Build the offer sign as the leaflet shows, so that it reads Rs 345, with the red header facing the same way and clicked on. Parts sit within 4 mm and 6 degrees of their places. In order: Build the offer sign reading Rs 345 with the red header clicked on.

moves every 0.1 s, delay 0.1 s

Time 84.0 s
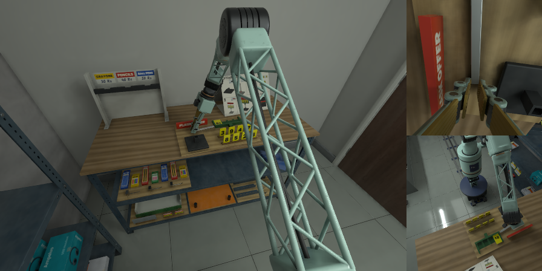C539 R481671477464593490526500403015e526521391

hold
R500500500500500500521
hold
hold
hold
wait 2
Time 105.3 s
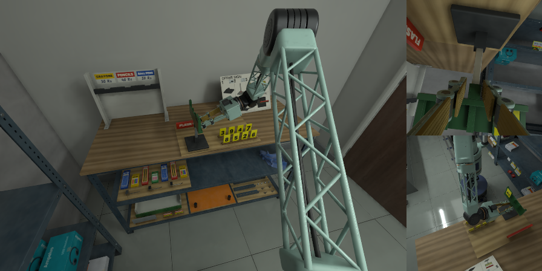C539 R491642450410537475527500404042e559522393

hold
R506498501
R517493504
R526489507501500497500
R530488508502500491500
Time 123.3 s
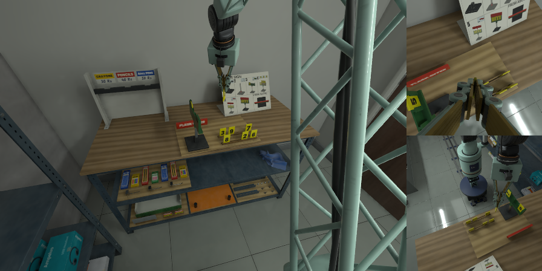C539 R524590462512592537595500470003e533461327

R459488488499481501500
R458491487499481501500
R457494487499482502500
R457500487499482502500
R458506488500482502500
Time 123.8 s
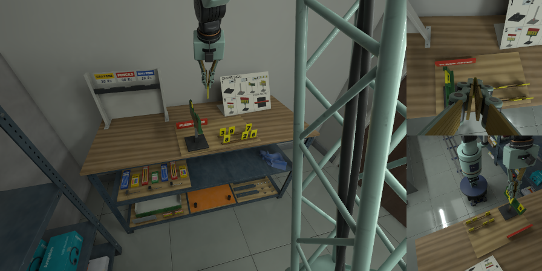C539 R501584455499592539600499505003e529458318

R466516490500486502500
R476523493499491502500
R487525497
R496521500500499501500
R500512500
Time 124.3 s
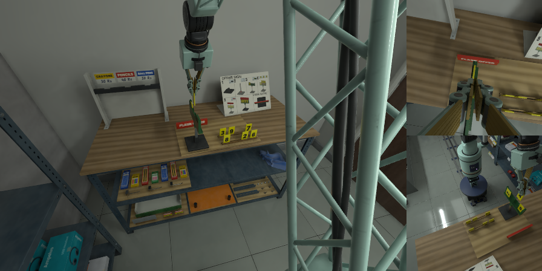C539 R485592451490592537596499526003e525459319

R500504500
hold
hold
R500505500
R500510500
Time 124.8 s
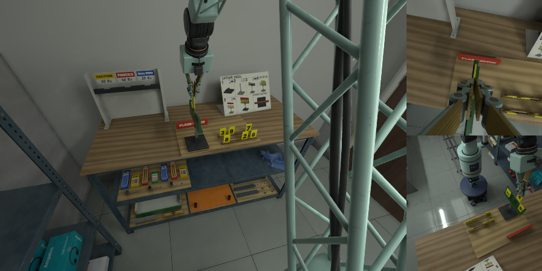C539 R485595451490592538596500527003e525459321

R500513501500500501500
R500511501
R500509500
R499508500
R500506500
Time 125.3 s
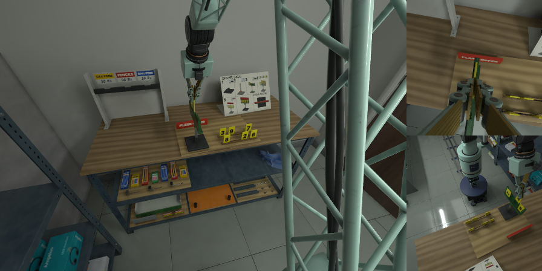C539 R485601451489592538596501527003e524461323

R500505500
R500503500
R500501500
hold
hold
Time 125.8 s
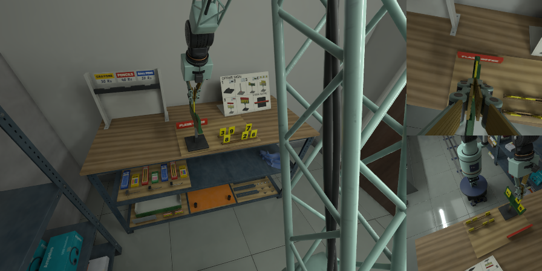C539 R485603451489592538596501527003e524461324

R500508500
R500517501
R500522502
R500520501
R500516500
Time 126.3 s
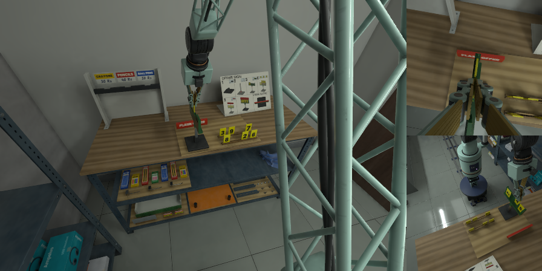C539 R485609451489592537596501527003e523463328

R500510500
R500504500
hold
hold
hold
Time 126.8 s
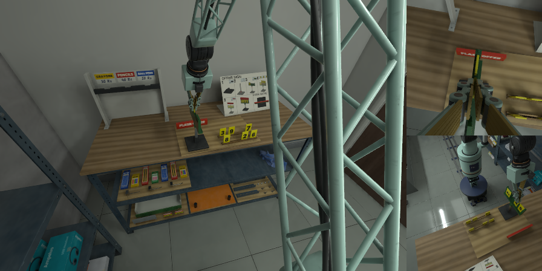C539 R485614452489592538596501527003e522464330

R500501500500500500518
hold
hold
hold
hold
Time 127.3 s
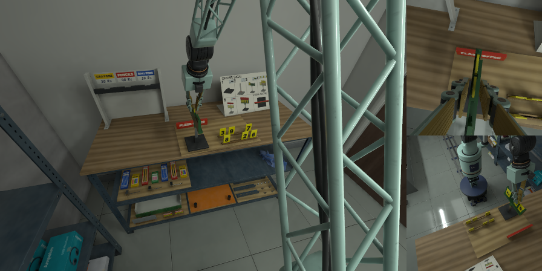C539 R485614451489592537596501527024e522465330

hold
R500493500
R500482499
R504476500500503500500
R510478502500507500500
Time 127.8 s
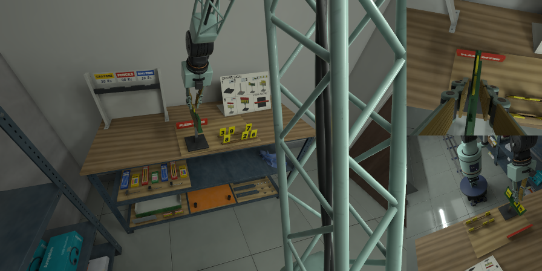C539 R485609451489592538597501526024e523463328

R515487505499512500500
R520496506499516500500
R522504507499517500500
R522508507500518500500
R521510507500518499500
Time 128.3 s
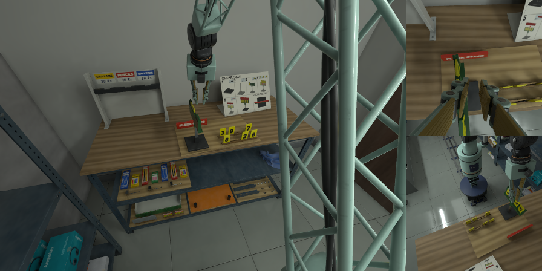C539 R496606455499592538600503496024e524463328

R520512507500518499500
R520513507499518499500
R519513506499518499500
R519514506500518499500
R519515506500518499500
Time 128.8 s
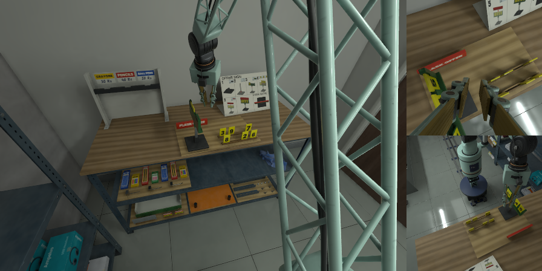C539 R506612458510593535594502466024e524466334

R518515505500517499500
R517516506500517499500
R517516506500518499500
R516517505499518499500
R516518504499517499500
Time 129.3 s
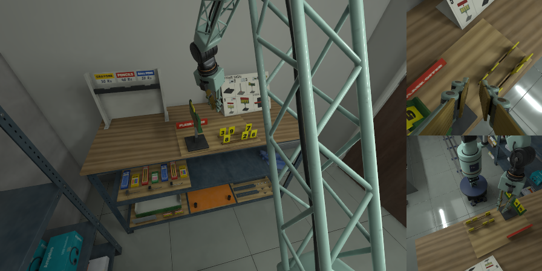C539 R516621461521594528577502436024e522472343

R515518505500517499500
R515519505500518499500
R514519504500518499500
R513520504499517500500
R511521503500517500500
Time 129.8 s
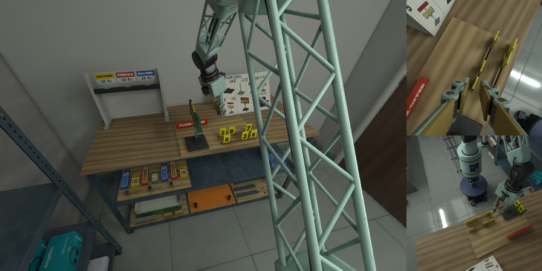C539 R524631463529594518551501414024e521481354

R509524503500516499500
R506526502500515499500
R505526502500511500500
R503522501
R500514500
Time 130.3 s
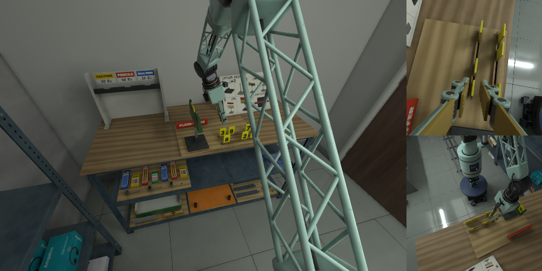C539 R528645465533594509527500404024e521491366

R499506499
R500501500500500500500
hold
hold
R500508500
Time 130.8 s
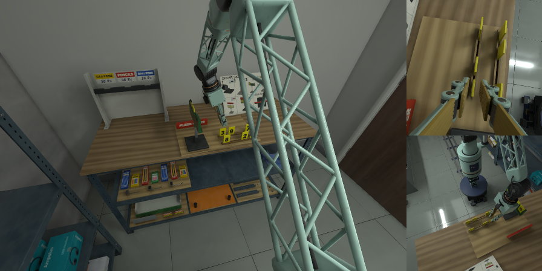C539 R528647465533594509526500404024e520493368

R500517500
R500521501500501500500
R500518500
R500515500
R500512500
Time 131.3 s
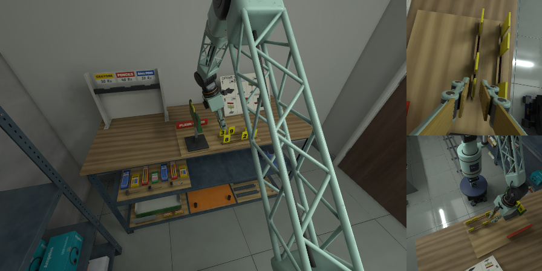C539 R528656465533594508525500403024e519497372

R500507500
hold
hold
R500500500500500500476
hold
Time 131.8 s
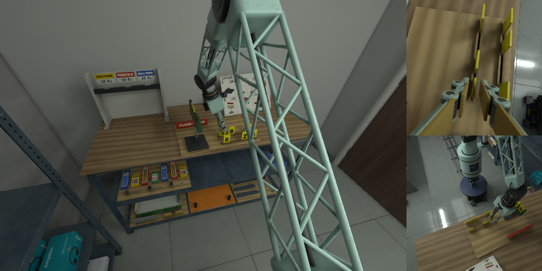C539 R528658465533594509526500403024e519499373

hold
hold
hold
hold
hold
